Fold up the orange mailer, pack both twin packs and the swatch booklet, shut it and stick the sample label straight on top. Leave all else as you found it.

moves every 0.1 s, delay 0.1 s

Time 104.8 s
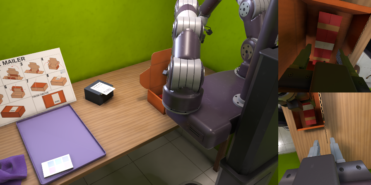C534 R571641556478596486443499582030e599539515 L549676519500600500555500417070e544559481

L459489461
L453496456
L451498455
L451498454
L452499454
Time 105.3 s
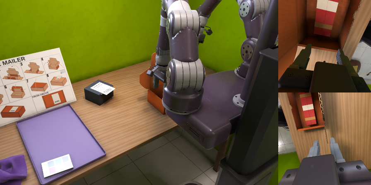C534 R571641556478596486443499582030e599539515 L526670500501600500555500417070e529547472

L454501454499500501503
L456502454499501501500
L458503455499502501500
L459503455
L459503455499501501504
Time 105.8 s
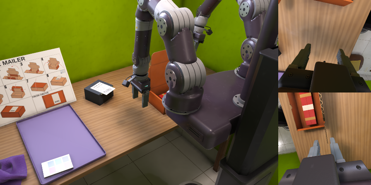C534 R571641556478596486443499582030e599539515 L500670478501600500554500416073e508545462

L459503455500502501500
L459503455500502501500
L459502455
L459502455499501500505
L459503455499502500500
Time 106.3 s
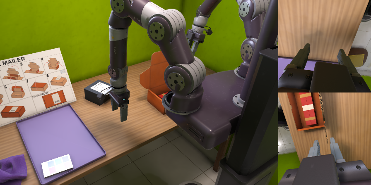C534 R570641556478597486443499582030e599539515 L477672455500600501552500414077e488546446

L458503455499502501500
L458503455
L460503455499501501504
L460502455499502501500
L460502455499502501500
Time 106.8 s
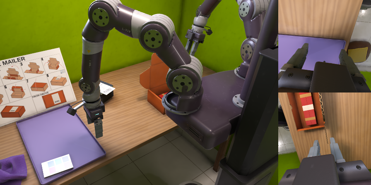C534 R570641556478597486443499582030e599539515 L453674433501600501549500413086e474550426

L459502455499502501500
L459503455499502501505
L459503455
L463502458499501501500
L478501474
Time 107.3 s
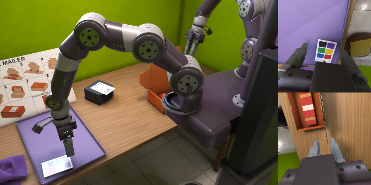C534 R570641556478597486443499582030e599539515 L429676410501600501546500411091e465559410

L493500491
L499498498
hold
L500502499500500501497
L495516498
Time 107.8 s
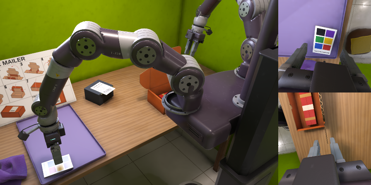C534 R570641556478597486443499582030e599539515 L422677404500600500545500411091e464563406

L491530497
L492533497
L496529499
L500520500500500501497
L502512500
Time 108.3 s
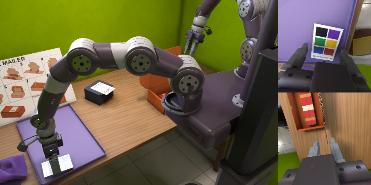C534 R570641556478597486443499582030e599539515 L419691403501600500545500411088e459576405

L501506499
L501503500
L501501500
hold
L501499500500500501497
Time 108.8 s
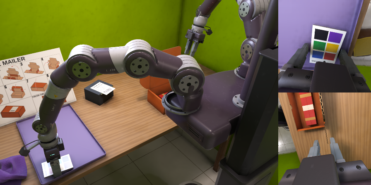C534 R570641556478597486443499582030e599539515 L419695403500600500545500411086e459580405

hold
L501498500500500500497
hold
L501499500500500500497
hold
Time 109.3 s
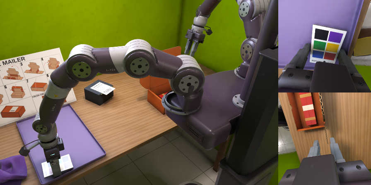C534 R570641556478597486443499582030e599539515 L419695403500600500545500411080e459580405

L501499500500500500497
hold
L501499499500500500497
hold
L501498500
L502493500
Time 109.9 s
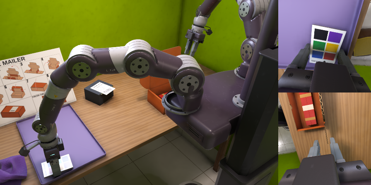C534 R570641556478597486443499582030e599539515 L419695403500600500545500411075e459580405

L502485500
L502472500
L501464500
L501475500
L501491500
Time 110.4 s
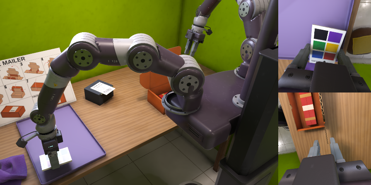C534 R570641556478597486443499582030e599539515 L419683403499600500545500411075e461570405

hold
hold
L513480518500498500500
L526463537500497500500
L537467546500498500500
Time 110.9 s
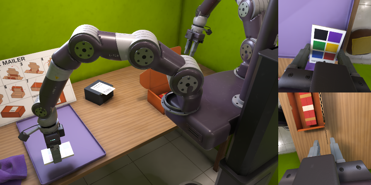C534 R570640555478597486443499582030e599539515 L422677408499600500547500412075e463565408

L544481547500498499500
L548491546
L549497546501499499500
L551499547501499499500
L552498547501499499500
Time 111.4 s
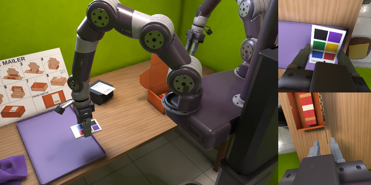C534 R570641556478597486443499582030e599539515 L448670433499600499550500413075e474549424

L552498547501499499500
L552499547501499499500
L551499547501499499500
L551499547501499499500
L552499547501499499500
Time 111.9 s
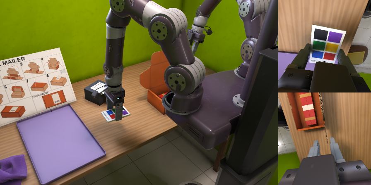C534 R570641556478597486443499582030e599539515 L476669457498600499552500414075e489544444

L552499547501499499500
L552499546
L552500546502499498500
L552500546
L551499547501499499500
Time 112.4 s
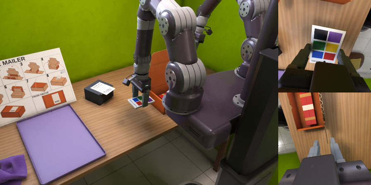C534 R571641556478597486443499582030e599539515 L505669481499600499553500415075e511544462

L551499548
L551500547501499498500
L550500547
L549500547
L546504545
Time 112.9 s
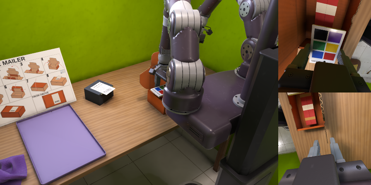C534 R571641556478597486443499582030e599539515 L534669506499600499555500416075e533549473

L540511539501499499500
L525526525
L510537510
L502529502
L500514500
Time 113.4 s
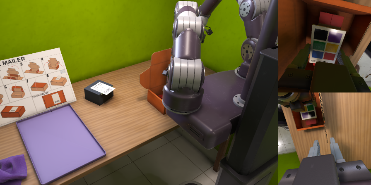C534 R571641556478597486443499582030e599539515 L549682520499600499556499417075e544564482

L500505499
hold
hold
hold
L500501498500500500518
hold
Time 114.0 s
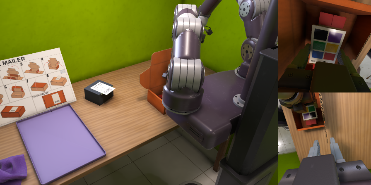C534 R571641556478597486443499582030e599539515 L549684520499600500555500417075e545567483

hold
L499499499
L499487498
L500465496
L493454490500500500497
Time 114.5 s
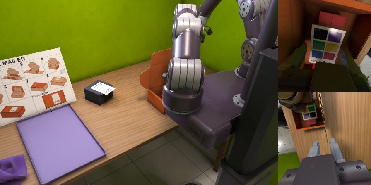C534 R571641556478596486443499582030e599539515 L549682520499600500555500417093e544565482

L481457483
L471463478499500500497
L466466475
L465466474499500500497
L465466474
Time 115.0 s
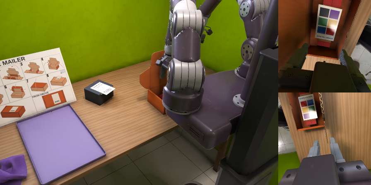C534 R571641556478596486443499582030e599539515 L537660512500600500555500417087e537545471

L463470480501500498497
L461475491505500495500
L458481503508500492497
L455486516512500488500
L464491518511500489497
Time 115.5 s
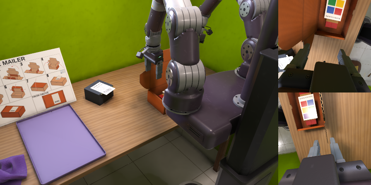C534 R571641556478596486443499582030e599539515 L516645507509599507555501417078e523534459

L482496509506500495500
L496498501502500500497
hold
L502499499500500500497
L500500499500500500500
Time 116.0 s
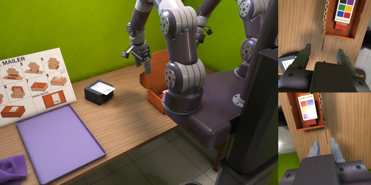C534 R571641556478597486443499582030e599539515 L507643512519597517555504417072e515536459

L499500499500500500497
hold
L501499499500500500497
R500499499 L501499498
R498499499 L499499498500500500497 B499498500
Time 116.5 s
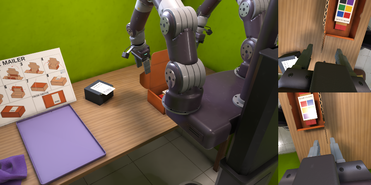C534 R571641556478597486443499582030e599539515 L507643512519597517555503417063e515536459

R496499498 L496500499 B498496500
R495499498 L495499499500500500497 B497495501
R494499498 L493499499 B496494501
R492499498 L491499498500500500497 B495492501
R491499498 L490499498 B495490501
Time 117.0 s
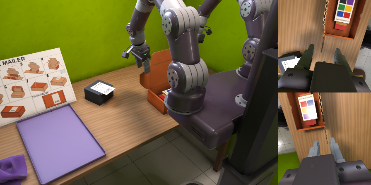C534 R570641556478597486443499582030e600539515 L507643512520597517555503417057e516537459

R490499498 L489499499500500501497 B494489501
R488499499 L488500499 B493488501
R487499498500501500500 L487499498500501500497 B493488501
R487499497 L487499498 B493487502
R486499498 L485500498500500500497 B492486502
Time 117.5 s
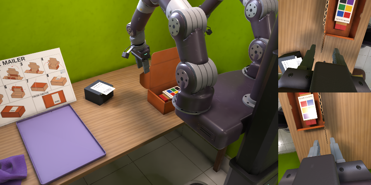C534 R570641556478597486443499582030e603540515 L507643512519597516555503417048e519538459

R486499498 L486499499 B492486501
R487499498 L487499499501500501497 B492487501
R487499498 L486499498 B492487502
R487499497 L486499498500500500497 B493487502
R488499497 L487499498 B493488501
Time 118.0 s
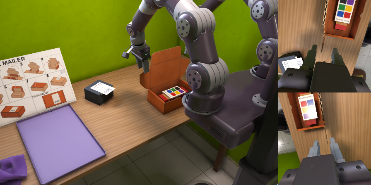C534 R570641556478597486443499582030e607542516 L507643512519597517555504417042e523540459

R489500498500501500500 L488500499500501500497 B493489501
R490499498 L490499498 B494490501
R492499498 L491499498500500501497 B495491501
R493499499 L493499499 B496493501
R494499499 L494499499500500500497 B497494501
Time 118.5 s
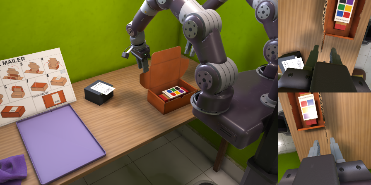C534 R570641556478597486443500582030e610543516 L507643512519597517555503417033e526542459

R495499499 L495499499 B498496500
B498497500
hold
R501499498
hold
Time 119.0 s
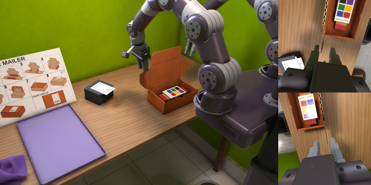C534 R571641556478597486443499582030e611544516 L507643512519597516555503417030e528543459

L500500499
hold
hold
R501501499 L501500499
R499511499 L502508500500500499500
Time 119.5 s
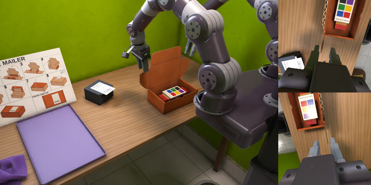C534 R570641556478597486443499582030e611544516 L507643512519597516555503417030e528543459

R496521498501501500500 L503517501499499498500
R495525497 L504522503
R496522496501500501497 L504521503500500500497
R498512497501500501500 L503512501
R500503498500500500497 L502503499
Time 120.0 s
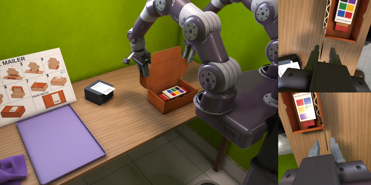C534 R568651555478597487444499583029e608549519 L509652514521597515556501417030e526548463

R501499498500500500497 L502499499500500500497
R501498499500500500497
R500499500500500500497 L500499500500500500497
R500500500500500500497 L500499499
R500499499500500500497 L501499499500499500497
